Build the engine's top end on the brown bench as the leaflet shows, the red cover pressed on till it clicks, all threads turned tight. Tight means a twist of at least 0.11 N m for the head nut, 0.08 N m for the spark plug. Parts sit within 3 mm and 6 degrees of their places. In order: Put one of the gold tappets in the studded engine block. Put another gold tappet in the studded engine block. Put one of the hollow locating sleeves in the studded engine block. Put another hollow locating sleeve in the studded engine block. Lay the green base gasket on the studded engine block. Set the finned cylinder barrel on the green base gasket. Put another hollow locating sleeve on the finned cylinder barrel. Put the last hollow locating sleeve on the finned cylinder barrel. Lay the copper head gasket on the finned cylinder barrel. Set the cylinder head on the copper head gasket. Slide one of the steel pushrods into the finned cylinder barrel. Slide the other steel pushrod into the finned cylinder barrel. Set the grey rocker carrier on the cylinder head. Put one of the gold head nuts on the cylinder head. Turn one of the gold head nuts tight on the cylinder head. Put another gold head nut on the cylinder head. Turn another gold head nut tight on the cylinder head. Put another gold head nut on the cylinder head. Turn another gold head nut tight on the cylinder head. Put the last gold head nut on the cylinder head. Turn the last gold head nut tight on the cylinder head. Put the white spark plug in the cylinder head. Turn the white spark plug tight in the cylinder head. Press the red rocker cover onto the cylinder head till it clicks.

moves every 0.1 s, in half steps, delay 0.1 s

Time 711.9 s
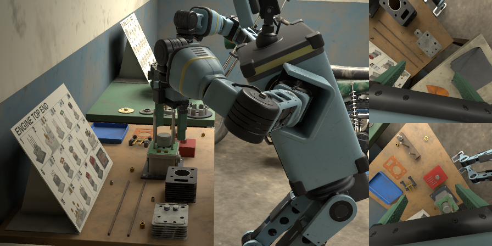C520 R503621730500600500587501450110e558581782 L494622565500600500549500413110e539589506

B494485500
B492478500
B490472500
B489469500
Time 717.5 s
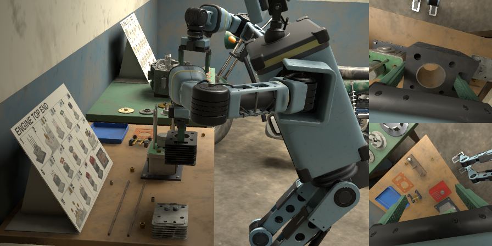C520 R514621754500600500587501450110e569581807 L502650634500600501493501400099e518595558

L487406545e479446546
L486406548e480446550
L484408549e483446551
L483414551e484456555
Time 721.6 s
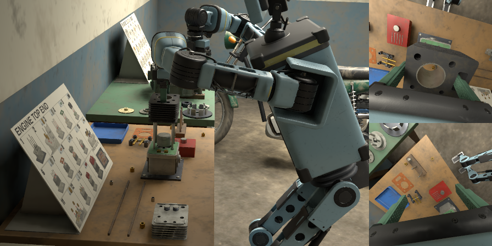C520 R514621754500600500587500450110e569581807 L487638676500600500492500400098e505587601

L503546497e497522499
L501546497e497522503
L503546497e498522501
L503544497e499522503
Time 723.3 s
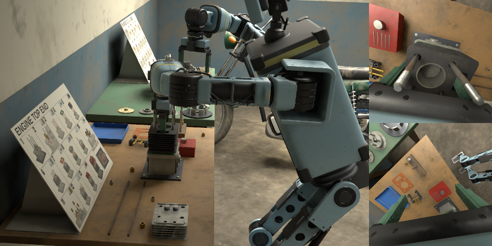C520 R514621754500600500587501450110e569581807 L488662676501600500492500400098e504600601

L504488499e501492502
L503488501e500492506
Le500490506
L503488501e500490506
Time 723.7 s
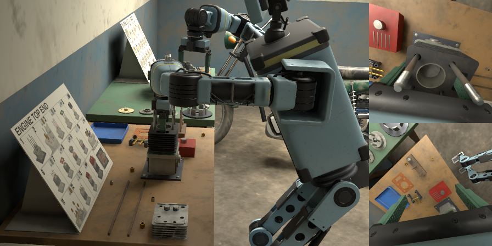C520 R514621754500600500587500450110e569581807 L488662676501600500492500400098e504600601

Le500492506
Le500492506
Le500492506
Le501492502
Le500492504
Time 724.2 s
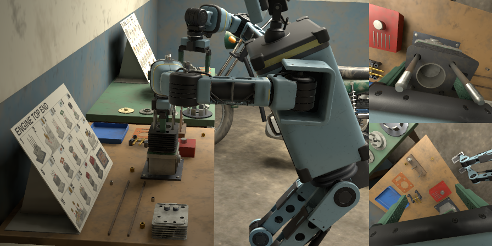C520 R514621754500600500587500450110e569581807 L488662676501600500492500400098e504600601

L502488499e500492500
L498488494e501492497
Le501492497
L500488496e501490497
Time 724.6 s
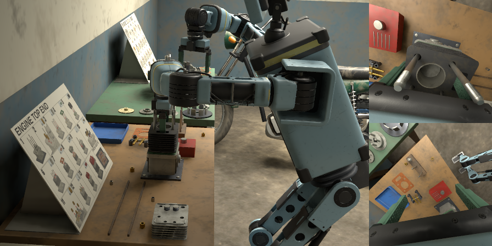C520 R514621754500600500587501450110e569581807 L488662676501600500492500400098e504600601

L504488499e501490502
L506488500e501492502
L507488502e500492506
Le500492504
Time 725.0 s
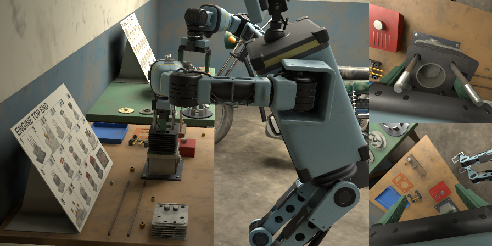C520 R514621754500600500587500450110e569581807 L488662676500600500492500400098e504600601

L506490500e501492502
Le501492502
Le500492506
Le500494506
Le500494506
L502490499e501494502
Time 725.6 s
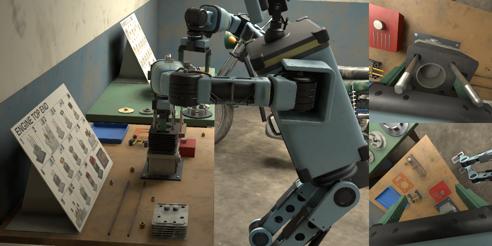C520 R514621754500600500587500450110e569581807 L488662676500600500492500400098e504600601

L497490499e501494502
Le500492506
L501488497e501490497
L505488496e500490500
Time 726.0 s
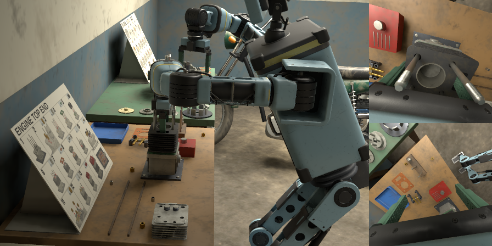C520 R514621754500600500587500450110e569581807 L488662676501600500492500400098e504600601

L507488495e500492500
L507488495e501492497
Le500492500
L507490495e501492502
Le500492500
Le500492500
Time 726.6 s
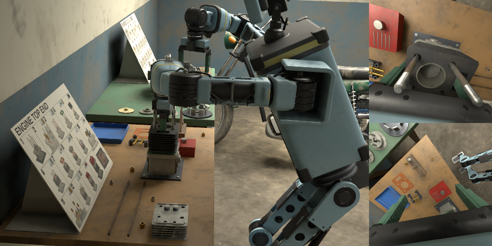C520 R514621754500600500587500450110e569581807 L488662676500600500492500400098e504600601

Le500492500
Le500492500
L505488496e501492502
L499488498e500492506
L497488497e500492506
L498488494e501492497
L500488494e501490497
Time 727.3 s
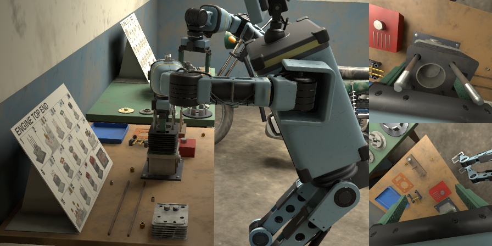C520 R514621754500600500587500450110e569581807 L488662676501600500492500400098e504600601

L502488495e501490497
L504488494e501490497
Le500492500
Le501492502
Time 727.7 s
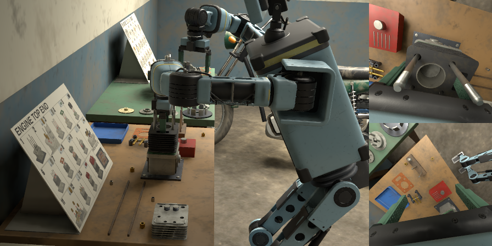C520 R514621754500600500587500450110e569581807 L488662676501600500492500400098e504600601

Le500492500
Le500490500
Le500492500
Le500492500
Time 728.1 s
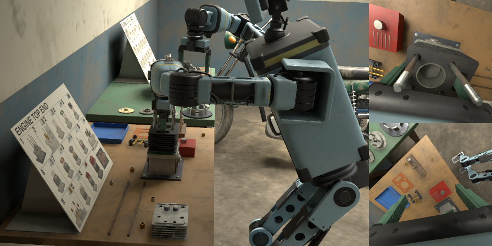C520 R514621754500600500587500450110e569581807 L488662676501600500492500400098e504600601

Le500492500
L505488496e500492504
L506488498e501492502
L504488500e500492506
Le500492506
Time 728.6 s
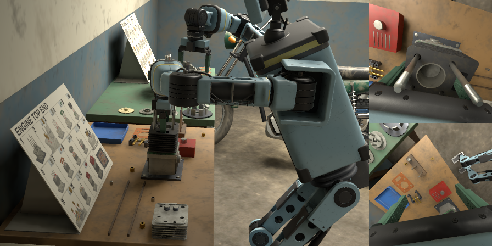C520 R514621754500600500587500450110e569581807 L488662676500600500492500400098e504600601

L500488500e500492506
Le500492506
Le500492506
Le500490506
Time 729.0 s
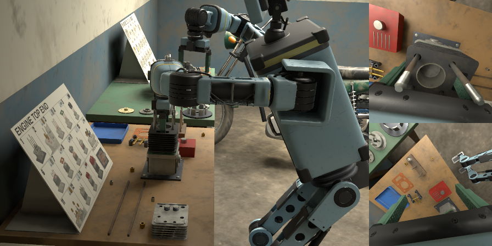C520 R514621754500600500587500450110e569581807 L488662676501600500492500400098e504600601

Le501490502
Le501492502
Le501492502
Le501492502
L501488497e501490497
L504488492e500490496
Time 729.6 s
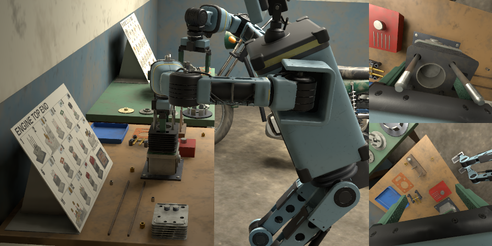C520 R514621754500600500587500450110e569581807 L488662676501600500492500400098e504600601

Le500490496
L507488495e501490502
L507488497e500490506
L506488500e500492506
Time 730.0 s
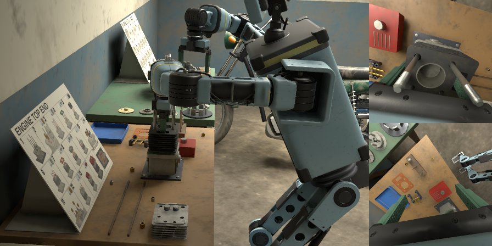C520 R514621754500600500587500450110e569581807 L488662676500600501492501400098e504600601

L505488502e501492508
Le500492506
Le500492504
Le499494503
